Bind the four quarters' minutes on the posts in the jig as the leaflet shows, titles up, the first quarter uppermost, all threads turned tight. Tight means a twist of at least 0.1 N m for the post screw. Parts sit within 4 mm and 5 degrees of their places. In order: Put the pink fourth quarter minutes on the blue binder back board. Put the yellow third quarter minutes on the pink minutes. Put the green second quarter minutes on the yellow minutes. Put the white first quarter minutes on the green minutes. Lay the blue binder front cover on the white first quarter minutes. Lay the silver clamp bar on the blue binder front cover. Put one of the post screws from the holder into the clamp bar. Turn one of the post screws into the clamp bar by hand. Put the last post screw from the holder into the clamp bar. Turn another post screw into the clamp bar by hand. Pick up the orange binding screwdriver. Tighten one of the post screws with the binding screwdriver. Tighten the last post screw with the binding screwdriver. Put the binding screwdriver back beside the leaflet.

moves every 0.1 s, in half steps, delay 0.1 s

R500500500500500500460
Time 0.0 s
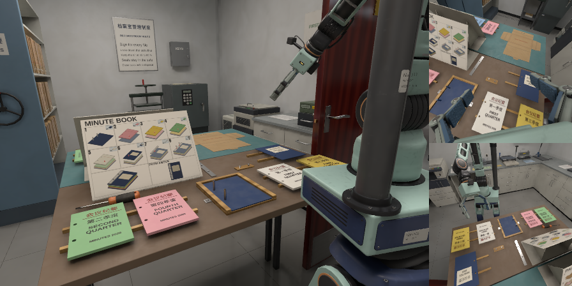C516 R561518491456573553551472581138e600432374

R489508498500500500460
R475518498500500500460
R475518498500500500460
R489510498500500500460
R498502499500500500460
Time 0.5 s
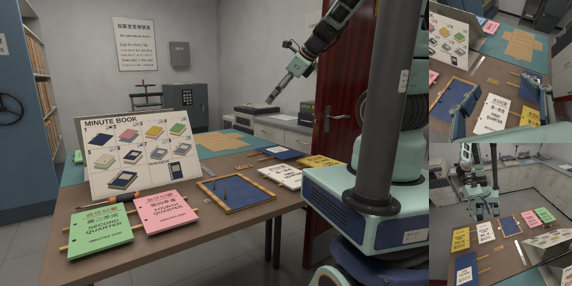C516 R557521490457573553551472581096e599432375

R500500500500500500461
hold
hold
B495501500
B485502500
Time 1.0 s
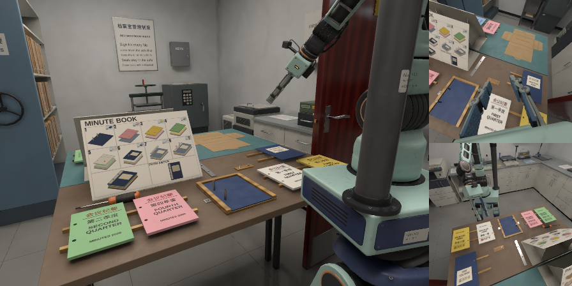C516 R557521490457573553551472581050e599432375

B474503500
B465505500
B457506500
B448507500
B442508500
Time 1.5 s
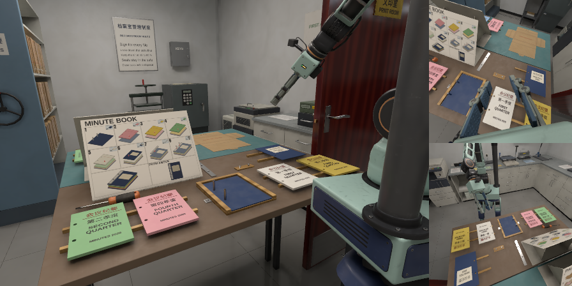C516 R558521473457573553551472581050e600432360

B437509500
B435509500
B435509500
B434509500
B436509499
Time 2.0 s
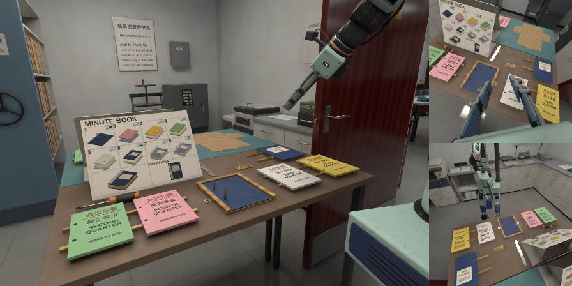C516 R560521437457573553551472581050e602432326

B440508499
B445508500
B451507500
B460506500
B469504500
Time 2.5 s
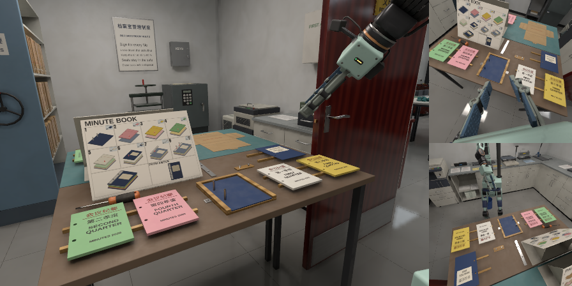C516 R561521406457573553551471581050e604432293

B479503500
B489501500
hold
hold
hold
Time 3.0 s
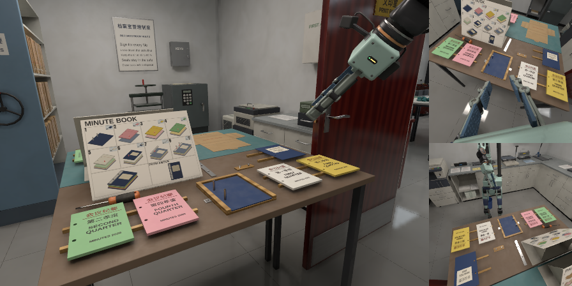C516 R562521398457573553551472581050e605432283

hold
hold
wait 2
R497502503
R490506509501498498500
R477514518504496493500
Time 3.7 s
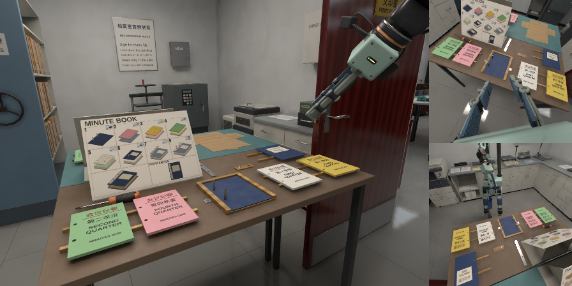C516 R562521399457573553551471581050e604432285

R465522527506494490500
R452530534507492488500
R439536537511490485500
R427542538515488484500
R411550533516486482500
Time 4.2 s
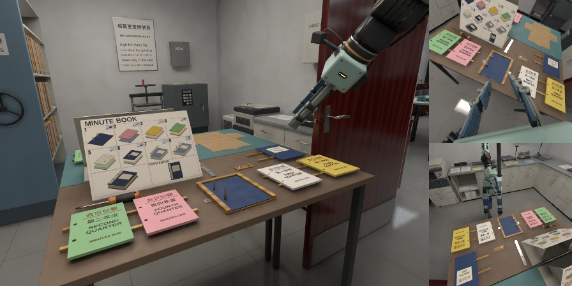C516 R551528407461574555542462582050e599432295

R398556530518484479500
R386562523520482479500
R377568510522480479500
R374570497524480480500e408536552
R371574485524478480500e408544546
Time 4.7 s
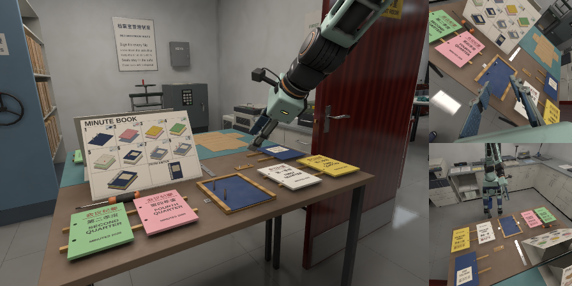C516 R523544414466572560520443579050e581437314

R377576473524478480500e406550536
R377576459526478481500e403556523
R387572448525480484500e406558512
R403566445523480484500
R416562441522482487500
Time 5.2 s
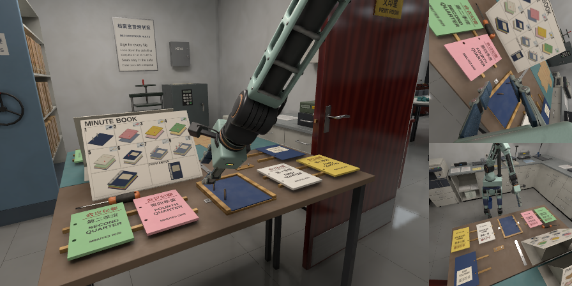C516 R487566404465563570491424564050e550454321

R429554443518484490500
R443546450515486492500
R457536459513488493500
R472526468509492496500
R483516479506494499500
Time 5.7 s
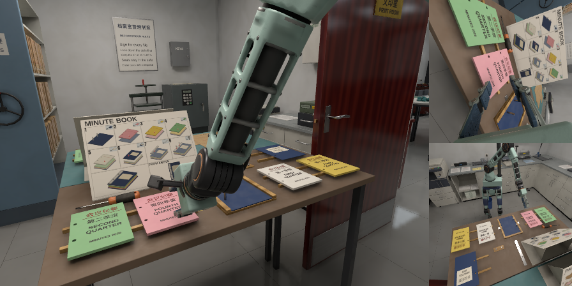C516 R472579392462556574477417551050e537464318

R494506491
hold
hold
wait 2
R500500502
hold
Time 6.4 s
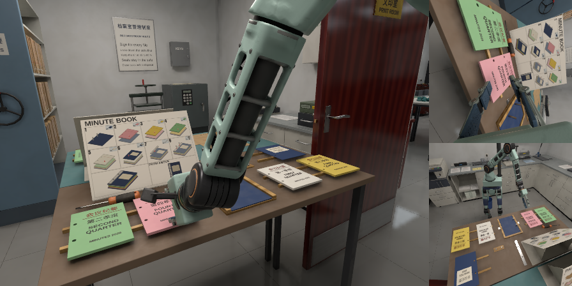C516 R470581389460554574475416548050e535466317

hold
hold
R500534500
R500562500
R498548500
R500516498500500500500
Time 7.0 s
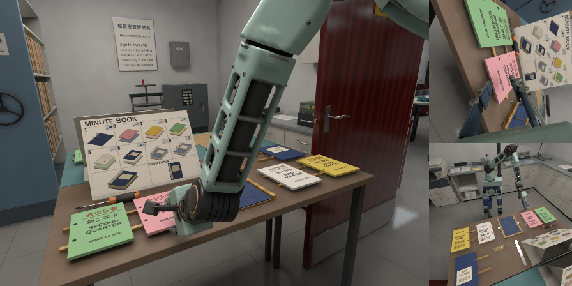C516 R470589390461554574474416548050e532471320

hold
hold
hold
hold
R500514510
R500528518
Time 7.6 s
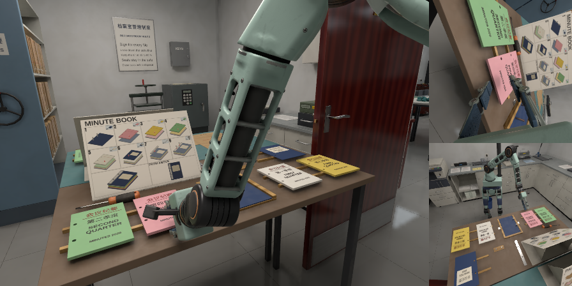C516 R470589390461554574475416548050e531472320

R499528521
R496518517
R495510515
R493504516500500498500
R493496512
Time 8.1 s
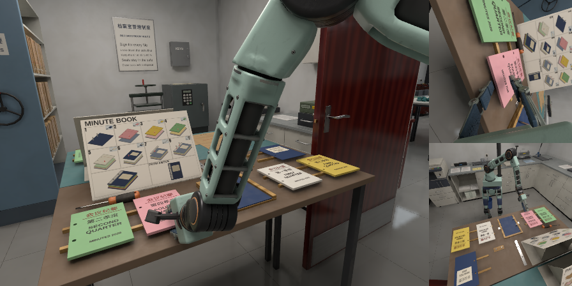C516 R469595394461554574475416548049e529477324

R496490507
R497488505502500501500
R499488504505500503500
R499490502507500504500
R500492500512500507500
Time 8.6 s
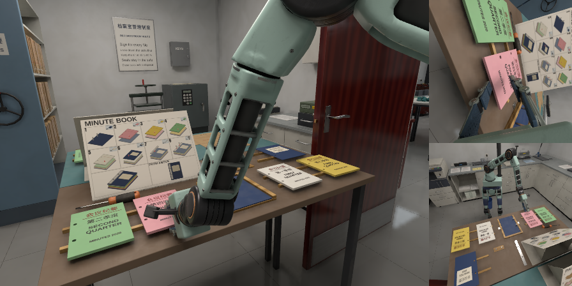C516 R468592396461553575475415547050e530477324

R500496498516500508500
R500498498519500510500
R500496498519500510500
R502498500519500510500
R502500500521500510500
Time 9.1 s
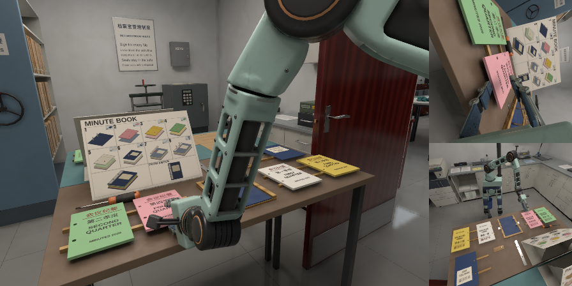C516 R468591396457539582482408534050e526482323

R501500498521500511500
R500500498519500512500
R500500500519500510500
R500502500518500508500
R500502500516500508500
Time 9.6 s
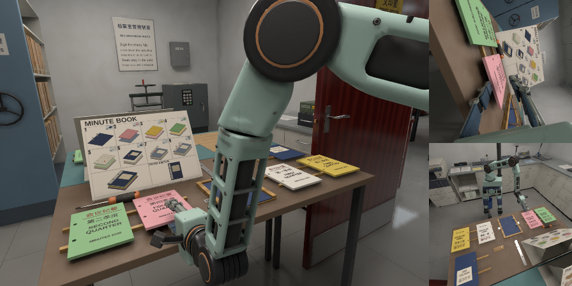C516 R469591396454519587491402517050e521493321

R497502507512500506500
R495502514507500503500
R492500518
R490498519
R490500519
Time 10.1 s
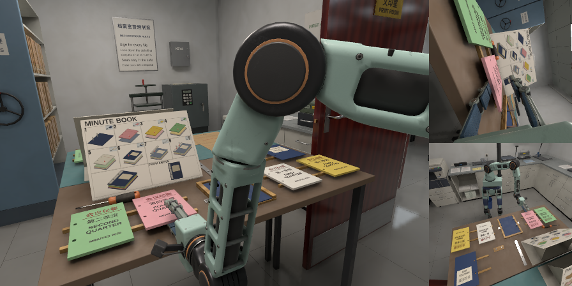C516 R467591398454509588495400508050e518500321

R490502519500500500460
R494502512500500500460
R499502502500500500460
R500504500500500500460
R500504500500500502469
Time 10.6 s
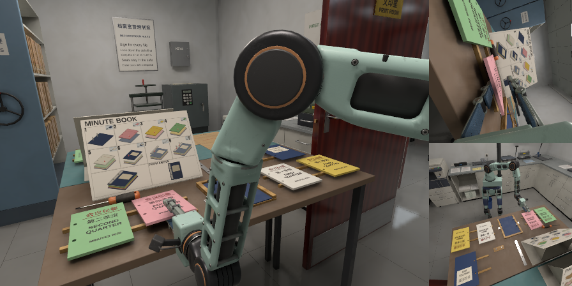C516 R466592402454509588495400508031e519502323

R500502500
R500498500500500500500
R500498500
hold
hold
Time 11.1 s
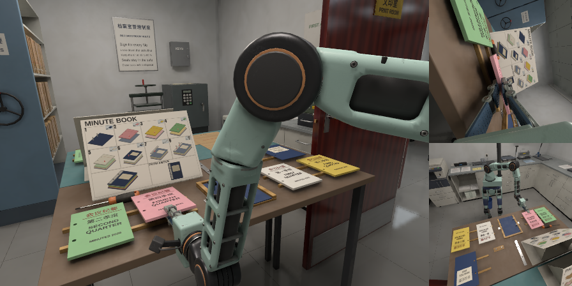C516 R466592402454509588495400508007e519502323

R516470507
R537446516504500501500
R562450529506502499500e516458507
R579470537508502498500e513478513
R588482541508502500500e514492525
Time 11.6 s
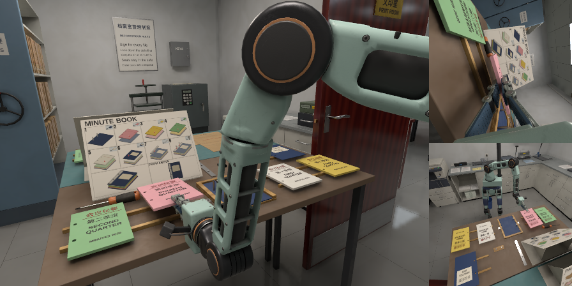C516 R473584405454509588495400507007e522494324

R594486544508502500500e516498531
R594488544508502498500e516500531
R594488542508502498500e518502535
R596486543508504498500e518504535
R596488543508504498500e519508537
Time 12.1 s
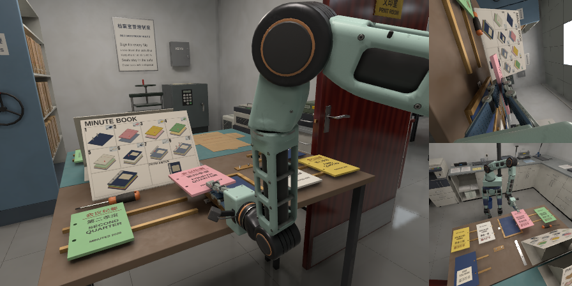C516 R501580417454504589493400500007e527493334

R592490540508502498500e519514539
R585498538506502499500e519522539
R567520532506502499500e513540536
R546540520e505556532
R523530509502502501500
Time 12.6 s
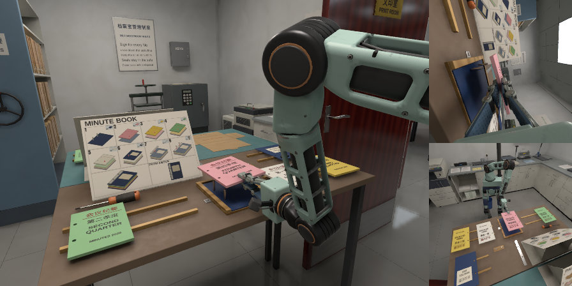C516 R522580426455500589491401496007e531497343

hold
R500498500
hold
R500502500
R500506498502500501500
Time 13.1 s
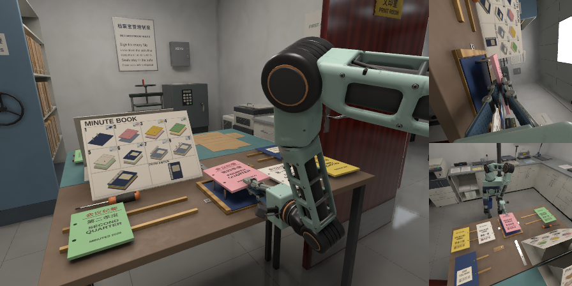C516 R524584427456500590491401495007e532502345

R499512496
R497514497
R500512498502500500500
R500510498
R500508498
